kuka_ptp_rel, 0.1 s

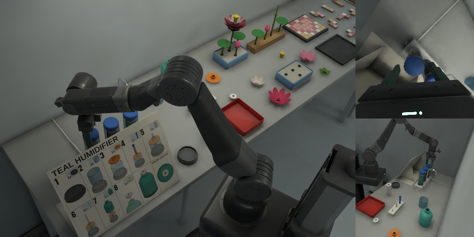R joints -17 44 67 0 69 166, 635 109 183, 0 0 -100, 52 -86 0, 80. Torso joints 455. Base. Camera -10 719 1251, 29 -59 -75, -86 -51 6

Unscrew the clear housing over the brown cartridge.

PTP_REL {A1 0.00, A2 0.54, A3 0.32, A4 -0.01, A5 -0.75, A6 0.00}
GRIP(40.0)
